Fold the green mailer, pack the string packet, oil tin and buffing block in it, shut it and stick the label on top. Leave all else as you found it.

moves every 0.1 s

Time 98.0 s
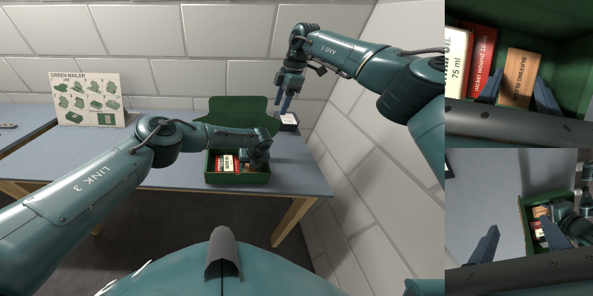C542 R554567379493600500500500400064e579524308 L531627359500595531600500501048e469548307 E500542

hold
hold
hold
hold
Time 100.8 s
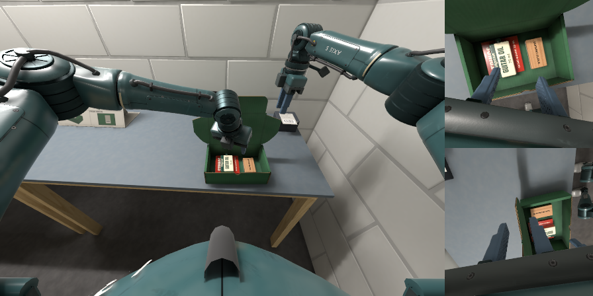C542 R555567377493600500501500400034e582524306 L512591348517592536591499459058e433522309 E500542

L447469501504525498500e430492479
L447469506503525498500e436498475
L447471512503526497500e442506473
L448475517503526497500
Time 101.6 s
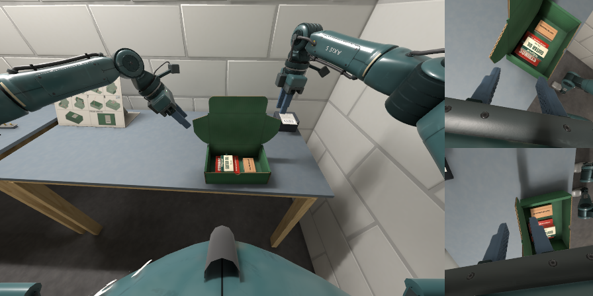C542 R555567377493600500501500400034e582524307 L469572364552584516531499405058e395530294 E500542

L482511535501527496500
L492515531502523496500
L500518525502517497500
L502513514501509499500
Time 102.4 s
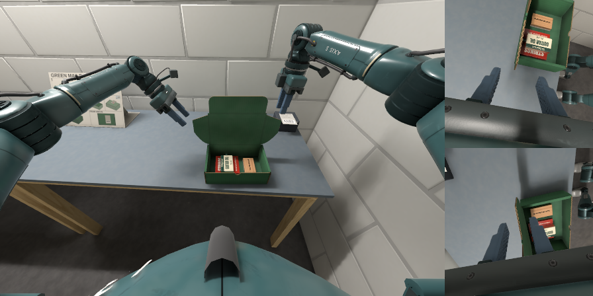C542 R555567377493600500501500400034e582524306 L466579376559581500501500400057e410539304 E500542

R498514500 L511510503500501500500
R497526500 L520520505500501500496
R497531501 L522525504
R498529500 L518523502500500500496
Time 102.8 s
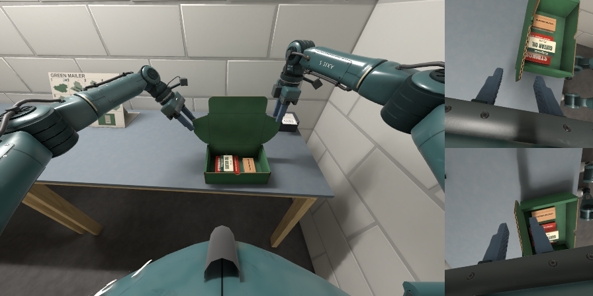C542 R553577377493600500501500400034e583528307 L473587377559581500500499400046e415542306 E500542

R498520500 L512517500
R499512500 L507510500501500500496
R499506500 L503505500
L501501500500500500496
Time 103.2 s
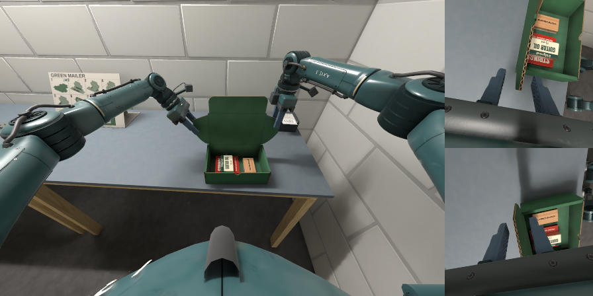C542 R553582377493600500500500400034e584531307 L476591377559581500500500400038e417545307 E500542

hold
L500499500500500500496
L500500500
hold
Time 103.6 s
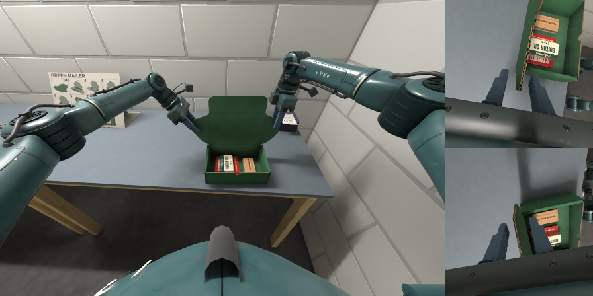C542 R553582377493600500500500400034e584531307 L476591377559581500500500400034e417545307 E500542

R500499500500500500466 L500500500500500500466
hold
hold
hold
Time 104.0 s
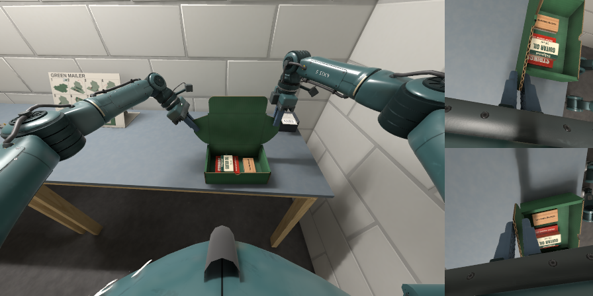C542 R553582377493600500500500400008e584530307 L476591377559581500500500400003e417545307 E500542

hold
hold
R500501498500504500500 L500500498500495500500
R499501495500513500500 L500501494500487500500e477494492
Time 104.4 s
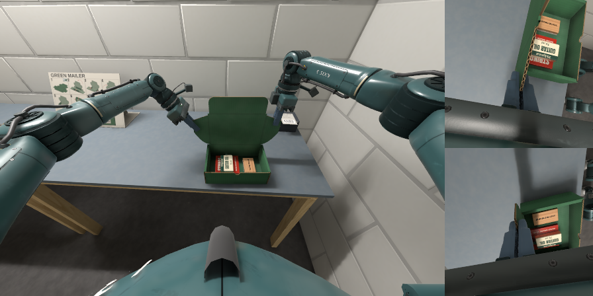C542 R553582376493600500496500400002e585530307 L476590377559581503506500400002e415545306 E500542

R498501492500522500500e511496495 L501501490500478500500e465492486
R497501489500530500500e513494494 L503501486500470501500e464489482
R496501488500533500500e513492493 L505501485500467500500e471482484
R495501489500533500500e510495495 L508501485499468500500e484476488
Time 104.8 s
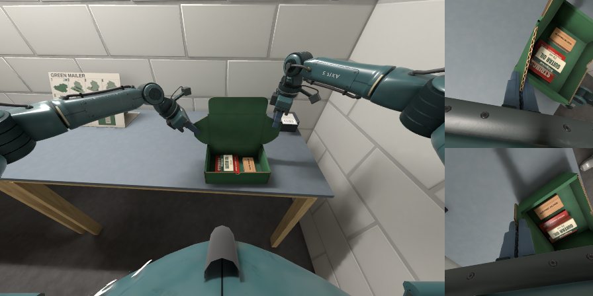C542 R552582372494600504455501411002e590528304 L477590372552580528547501412002e401540299 E500542

R494501490500532500500 L509501487499469500500e494473494
R492501492499531500500 L511501488499469500500e502477499
R492501492499530500500 L512501490499470500500e509490505
R491500493499531500500 L513501491499470500500e513502509
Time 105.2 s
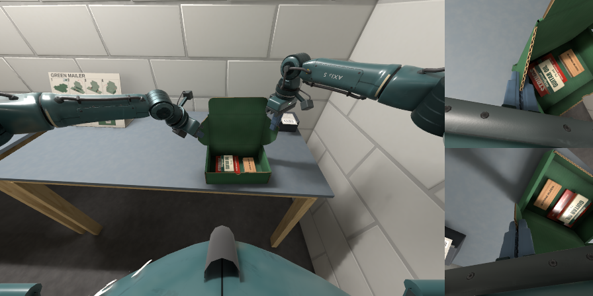C542 R549582369495600506420500440002e593526303 L481590367535580548581500441002e400531298 E500542

R489500494500534500500 L516501492499467500500
R487501494500536500500 L518501493500465500500
R487501494502534500500 L518502494501467499500
R488503493505529501500 L516504494505472499500
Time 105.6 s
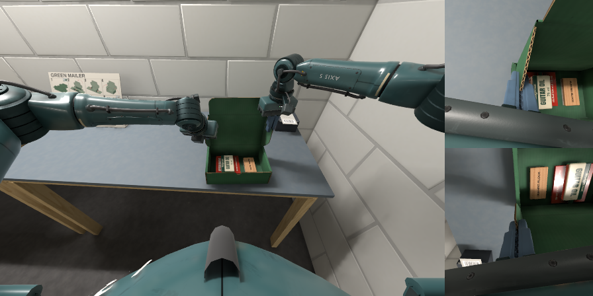C542 R545582366499600510401500486002e592524303 L486591364508579561599500488002e411532304 E500542

R490506489511522501500 L514507491511479499500
R493509484517515501500 L511511488517486498500e523509509
R496514479522507501500 L507515486522494499500
R497517477525501500500 L505519486525499500500
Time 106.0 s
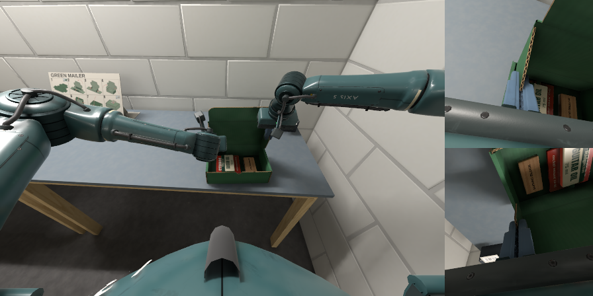C542 R543586359501593538400499506002e601522297 L489595359496558581600498507002e420535308 E500542

R497520477527498500500 L503522487527501500500
R497522480526498500500 L503523488526501500500
R496522483524498500500e509518497 L503522491524501501500e521532503
R496519487521497500500e505520500 L503520494520502501500
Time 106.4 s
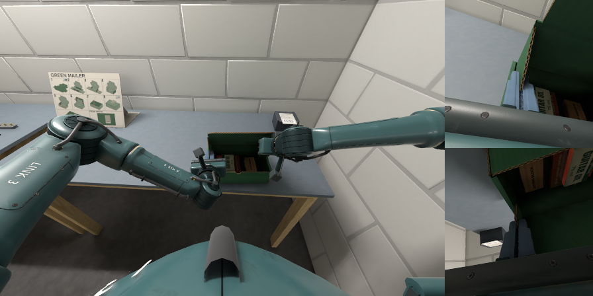C542 R543595351501571570400497505002e609528292 L489603354496522597600495505002e426549310 E500542

R496514491516496498500e502518502 L502516496515503503500e511526498
R497509495510495498500e500512502 L502511497509503504500e502524496
R496504498504496498500e500505501 L502507499
R496500500
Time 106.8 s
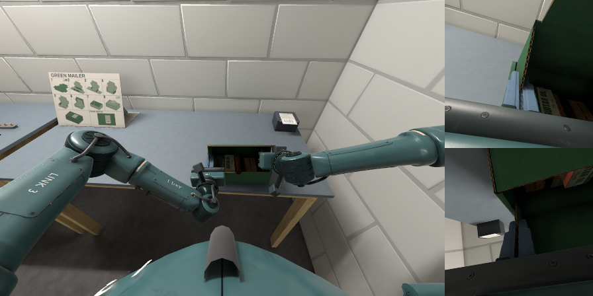C542 R544599350501561579400498503002e610534292 L489606354499509600600497502002e428558309 E500542

hold
hold
R496499499500497500540
R496498498500497500540
R498497499500498499540
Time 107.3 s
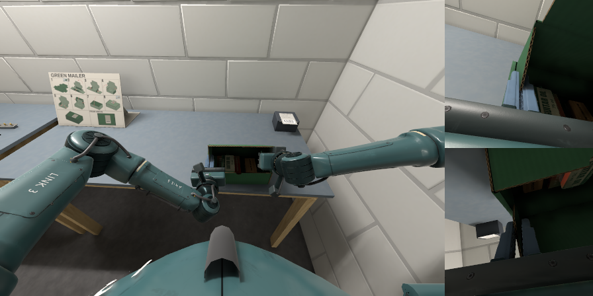C542 R543599349500562579400498501016e610534292 L489606353499509600600497501002e428558309 E500542

R500497498500499499540
R501495493498499499540 L501503500
R501491487495498498540
R501483477492496495537
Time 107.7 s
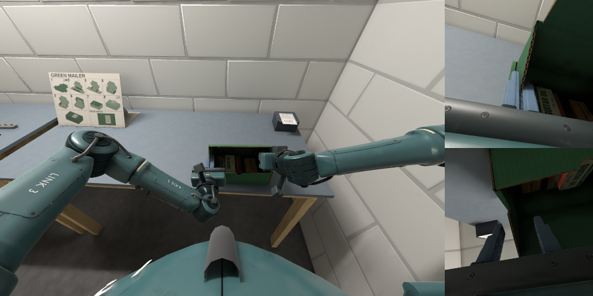C542 R543596346499564577400500499051e611532291 L490607353499509600600498501002e429558309 E500542

R502477467488492491500e507472487
R504472463485483483500e509462481
R505468465484473476500
R502462474484466474500
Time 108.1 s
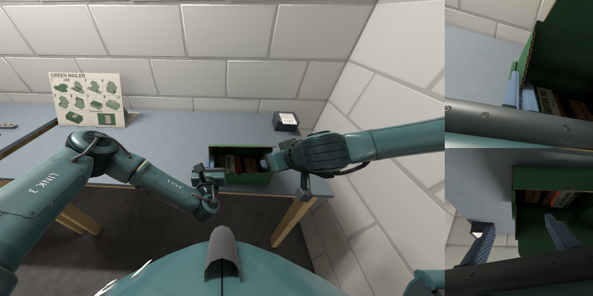C542 R544585331499578563406520474079e614518283 L490606353499509600600498501002e429558309 E500542

R498457485483463474500
R485457505483461476500
R470461526483459478500
R454474540485459481500
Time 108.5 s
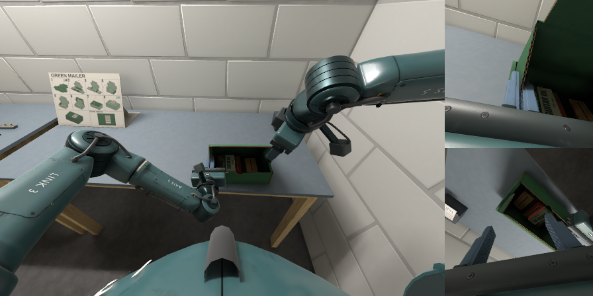C542 R538567332500591541446535423079e607505283 L490606353499509600600498501002e428558309 E500542

R442489543487460485500
R440504538490467489500
R445514532492475492500e439511534
R464513520496485496500e459509520
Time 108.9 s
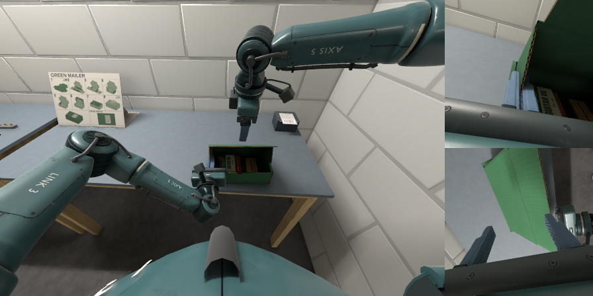C542 R513566347500597525495525403079e580505300 L490606353500509600600498501002e429558309 E500542

R486507509499494499500
R499502502
hold
hold
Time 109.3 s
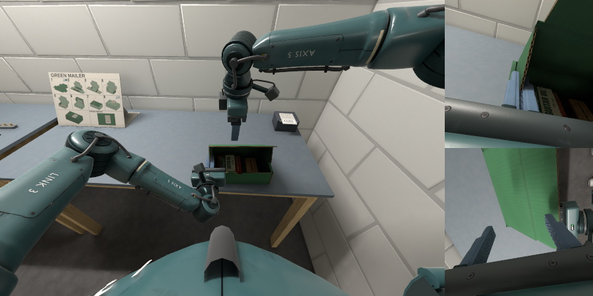C542 R510568349500597524500524403079e576507302 L490606353500509600600498501002e429558309 E500542

hold
R502501501
hold
hold
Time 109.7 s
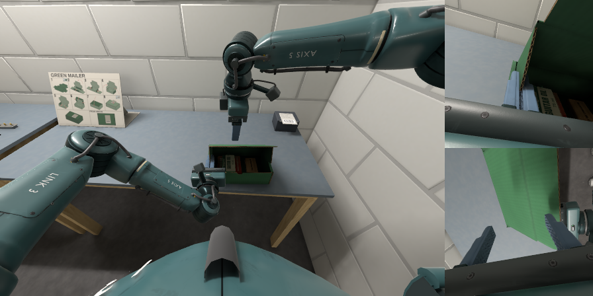C542 R510568349500597524500524403079e576507302 L490606353500509600600498501002e429558309 E500542

hold
R492520492500501500460
R483540484500502500460
R482545486500502500460
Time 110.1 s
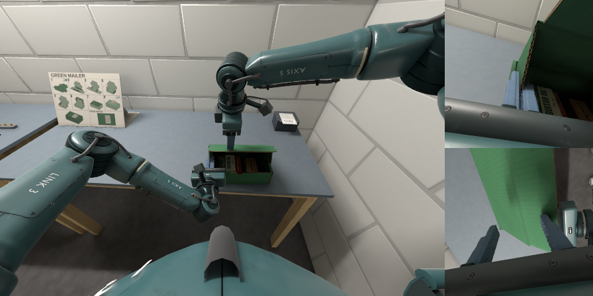C542 R506578345501597524499524403062e574509304 L489607353500509600600498501003e428558309 E500542

R486540494500501500460
R492534505504500500467
R496526515509500501500
R499516518515500501500
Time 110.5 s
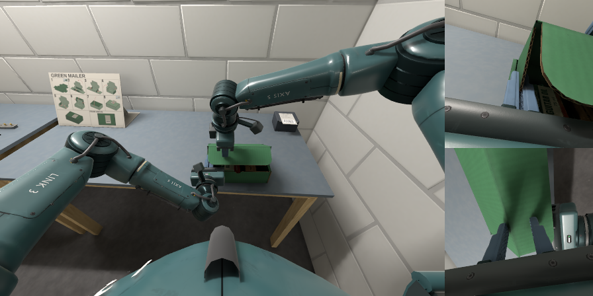C542 R503587345501596528499528404035e570513307 L488608355499510600600499501003e428558309 E500542

R501516521518501500500e493497500
R502516520517501500500
R502516519514502500500
R501513511508501501500
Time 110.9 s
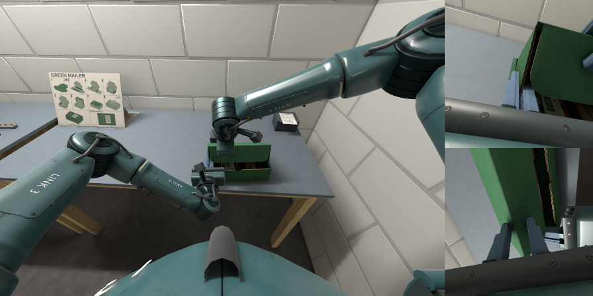C542 R503589350501588547499547412026e569511306 L488608355497510599600499503003e429558309 E500542

hold
R501506504
L504496497501502499500
hold
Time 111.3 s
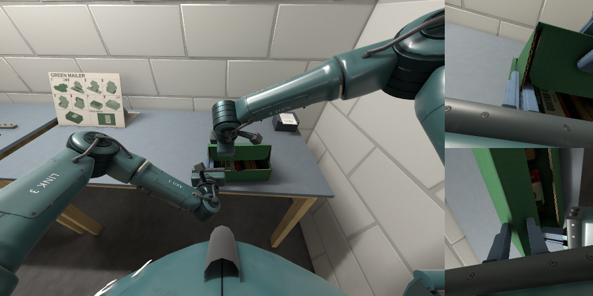C542 R503590350501587549499549413026e569511306 L489608354497511599600499503002e429558309 E500542

hold
hold
L504496498501502499514
hold
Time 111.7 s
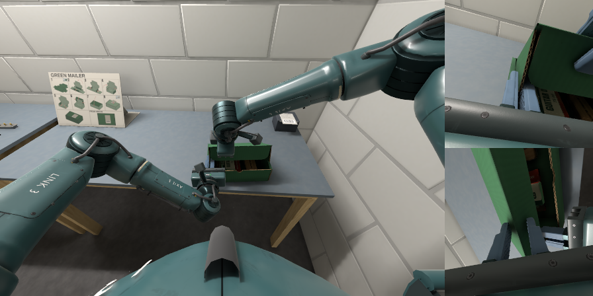C542 R503591350501587550499550413027e569511306 L489608353498511599600499502009e429558309 E500542

L502497499
L502497501
L502497494e498506498
R499503501500501500496 L502496476e492519493
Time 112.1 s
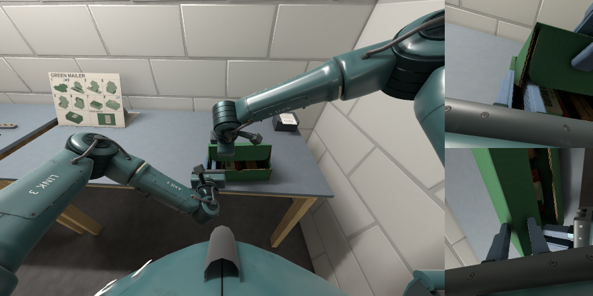C542 R503591351501587550499550413028e568511306 L489608352499511599600499501016e428559308 E500542

R500505501502501500500 L500495461e487530488
R501509499507501500500 L495497455e483536483
R502515497511501499500 L489502460e480537478
R501518496515501499500 L481514473e476533475
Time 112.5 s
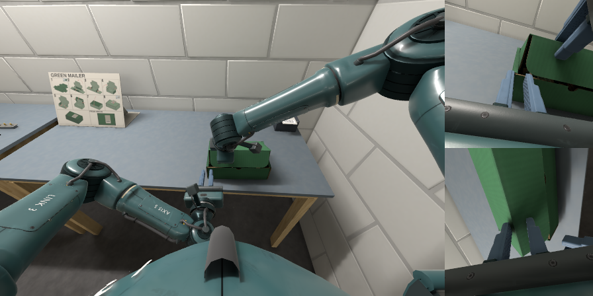C542 R503594349501581559499559419024e567512306 L487608334500511599600498501016e421573302 E500542

R501515495515500500500 L480520486e477525477
R501509497 L488513496
L497504500
hold
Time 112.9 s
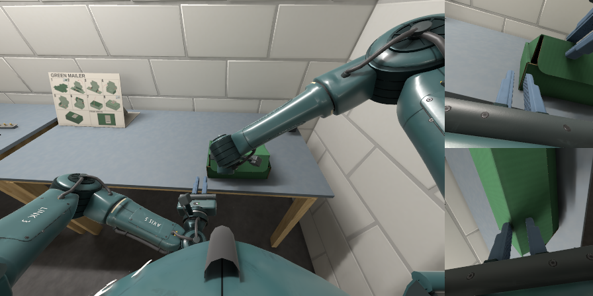C542 R503597348501574567499567426023e564514307 L482612332499510599600499501016e415579296 E500542

R500500501 L500501500
R500499500500500500536 L499499501500501500484
R500494500 L496495503499505502500e484493496
R500488501 L493491505497510505500e470486492
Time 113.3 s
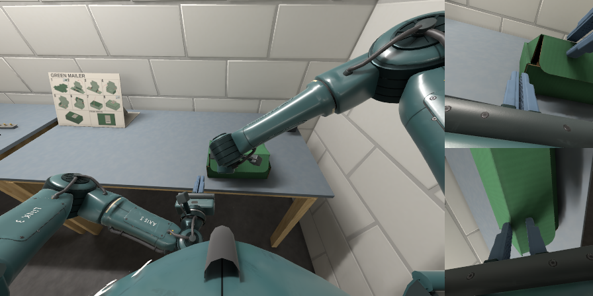C542 R503596347501574567499567426023e564513307 L481611332504512599600501496000e412578295 E500542

R498483502497500500500 L490487507496514506500
R497484502493500500500 L488485509496516507500
R496484504490500500500 L488486511496517508500
R495485504488500500500 L489488514496517508500
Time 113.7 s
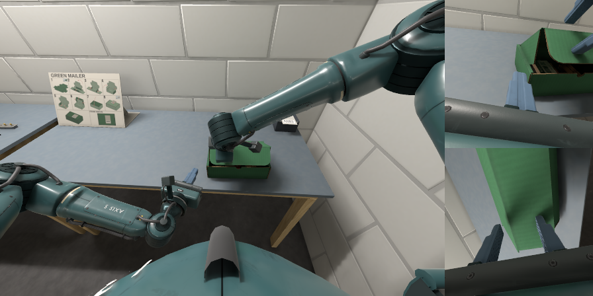C542 R502589349501581558499558419057e566509305 L476605337525519595596511472000e396565291 E500542

R495485504487500500500 L490491521495517507500e470458487
R495485504487500500500 L490493526495517507500
R495485505488500500500 L490495529495517507500e477471482
R495486504488500500500 L491495529495517508500e482479483
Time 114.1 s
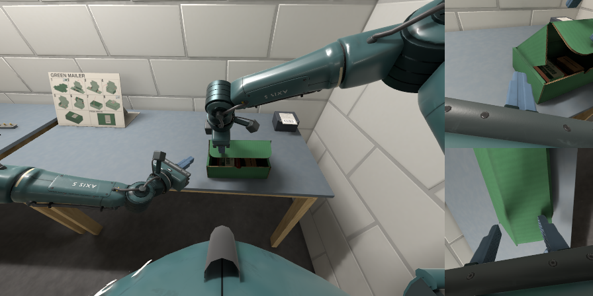C542 R500582350501591542499542409059e567508305 L472602348545529584584517449000e385549285 E500542

R495486504488500500500 L493497530496517508500e490481491
R495486504488500500500 L495500533496518507500e499484500
R496489503490500500500 L498505536495518507500
R497492502492500500500 L501507538495517508500
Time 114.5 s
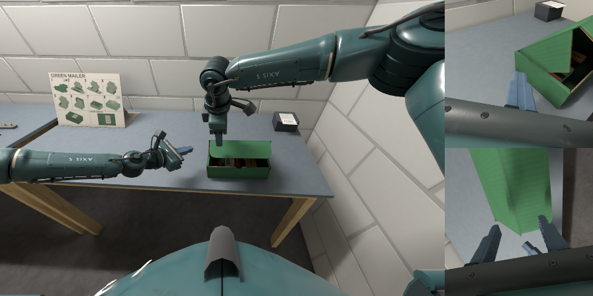C542 R498577351501596526499526404059e565510306 L470603363561539569566522428000e384543284 E500542

R498496501 L503508538495517508500
L504508539495517508500
L507512536496516507500
L512515534496514507500
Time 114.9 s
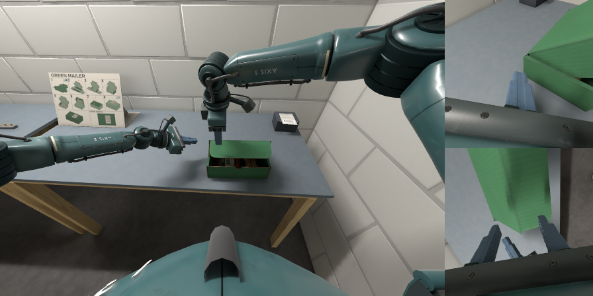C542 R497576351501597524499524403059e564511306 L472607379571550550545523413000e392549292 E500542

L519519531496513506500
L524521529497511505500
L528524525498508504500
L528523523499506504500
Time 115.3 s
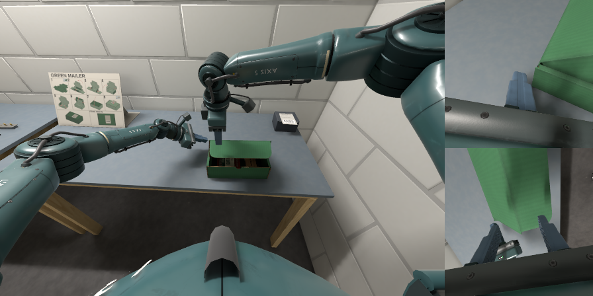C542 R497576351501597524499524403059e564511306 L482615389574556537531521407000e412558303 E500542

L524520516
L518515510
L508508505500499500500
L502503502
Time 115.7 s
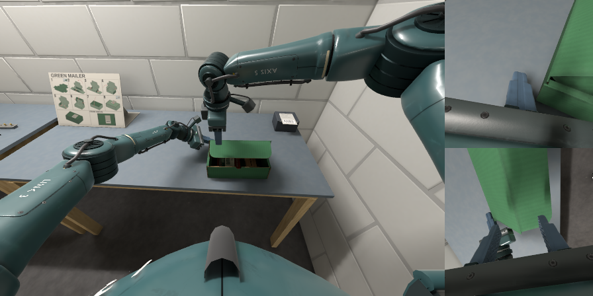C542 R497576351501597524499524403059e564511306 L490621393574558534527521406000e428563307 E500542

hold
hold
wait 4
R500511497 L500500497
R500522495500499500500 L501500495
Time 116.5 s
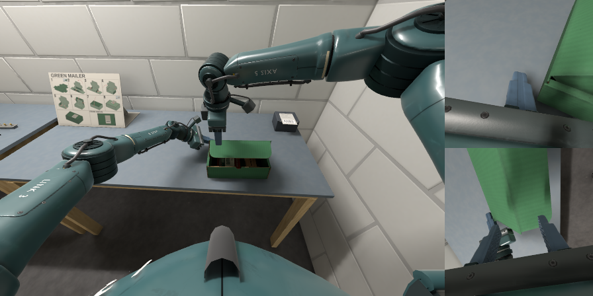C542 R497577351501597525499525403059e564511306 L490621393574558535528521406000e427563307 E500542

R500527496 L501500494
R500526499 L502500495
R500522504501500501500
R500517508502500501500
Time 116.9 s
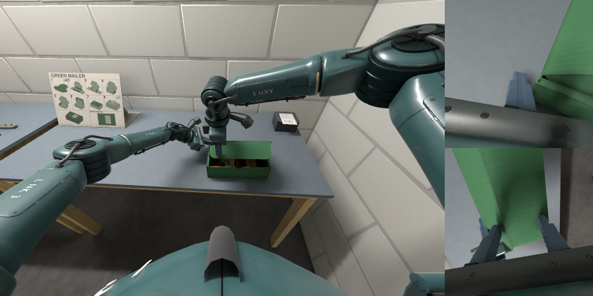C542 R498589351500597525500525403059e564516308 L490621391574558535528521406000e424562306 E500542

R500513511503500500500
R500511512504500499500
R500508513506500500500
R500505512506500501500
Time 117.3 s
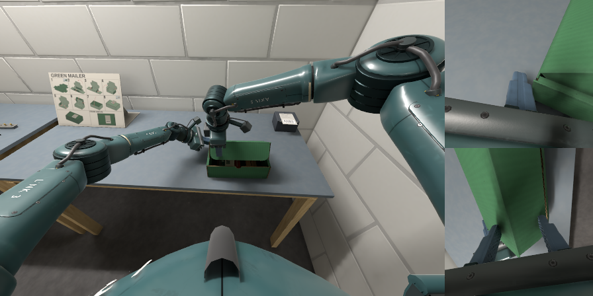C542 R498593355500595530500530405060e562518309 L490621391574558535528521406000e424562306 E500542

R500502507504500500500
R500501504502500500500
hold
hold
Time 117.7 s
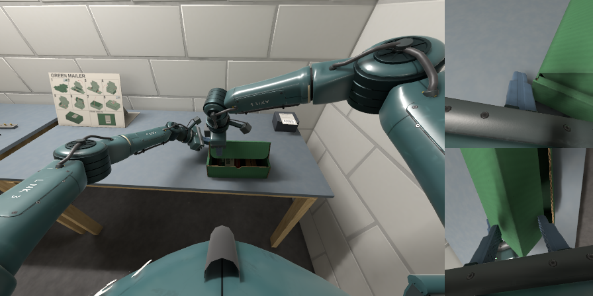C542 R498594357500594534500534406060e562519309 L490621391574558535528521406000e424562306 E500542

R500502501505501500480
R501505502511502500500
R501508501514501500500e495491497
R501510498515500499500
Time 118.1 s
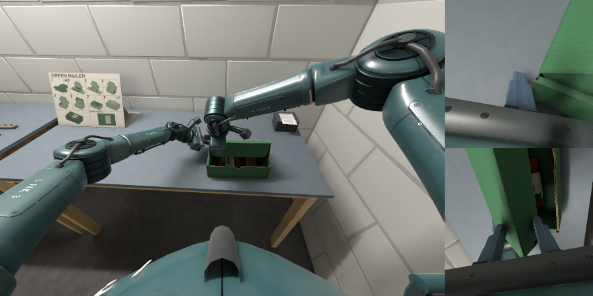C542 R498595358501589546498546411042e561516308 L490621391574558535528521406000e424562307 E500542

R500511496515500499500
R500510496514500500500
R500510496512500500500
R500511496510499500500
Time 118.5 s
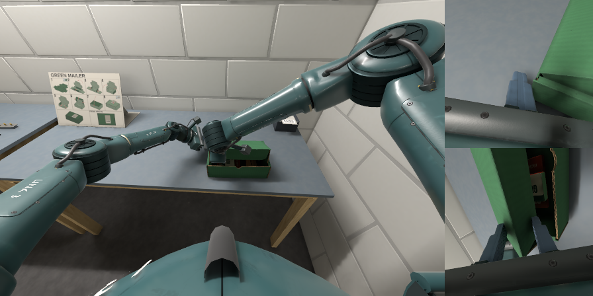C542 R498599356502578563498563423041e558515308 L490621391574558535528521406000e424562307 E500542

R500511497507499500500
R500509497505500500500
R500506499
hold
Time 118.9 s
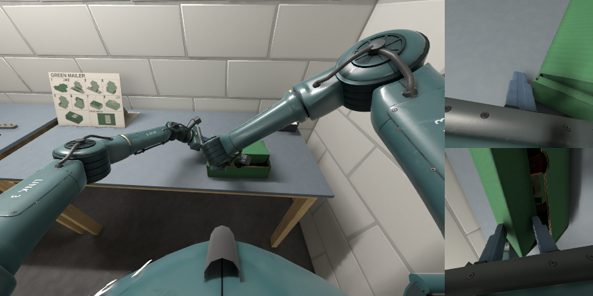C542 R498602355501572570498570428041e556518309 L490621391574558535528521406000e424562306 E500542

R500502500
hold
R500502499497500499526
R501501496484500499500
R501499493471501500500
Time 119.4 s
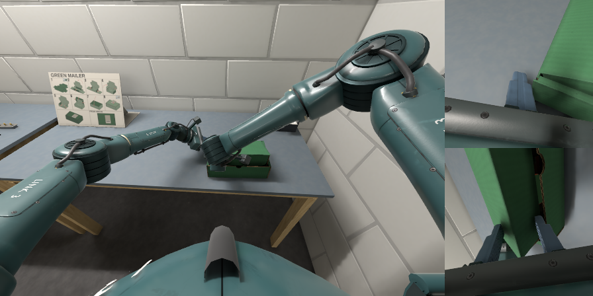C542 R498603354502578563499563422055e557517309 L490621391574558535528521406000e424562306 E500542

R500496491465501501500 L500500499
R498497490466500502500 L499499499
R498500490472500502500 L494496500
R499503491478499501500 L488491501
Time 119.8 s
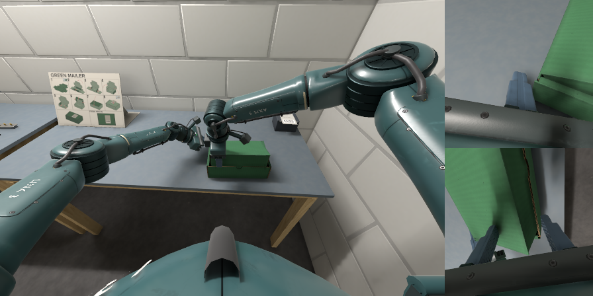C542 R498602351501597526497526403068e561521310 L490621391574558535528521406000e423561306 E500542

R499508492487499500500 L479485497
R499512494493500500500 L473479491
R499515495 L468474484
R499516497 L467472479
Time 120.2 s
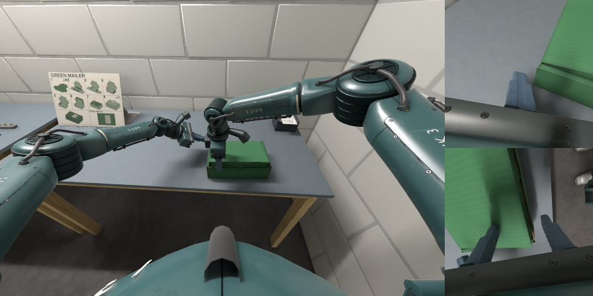C542 R498605348501600509497509400068e560526311 L480614388574558535528521406000e410555303 E500542

R499516498 L471475477
R499514498 L479481479
R500509499 L489490487
L496496495
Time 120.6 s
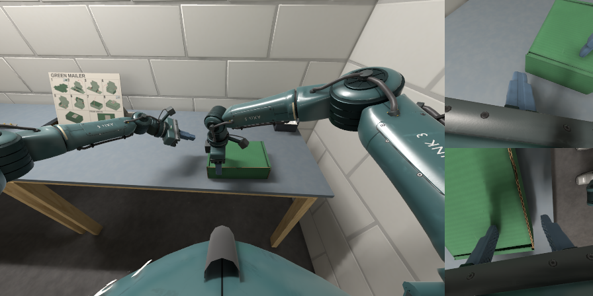C542 R497610348500600510497510401068e560529312 L469604380574558535528522406000e397548296 E500542

L500500500
hold
hold
hold
R500483500499499500460 L513492514509497498530
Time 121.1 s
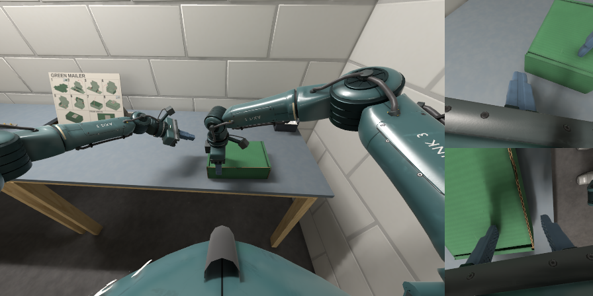C542 R497610348500600510497510401067e560528312 L469604379574558535528521406000e397548296 E500542

R502463501 L525482527518494496500
R511459509499501500500 L531475533524491496500
R521469516498502500500 L529474534525487497500
R528473524498503500500 L524477533523485500500
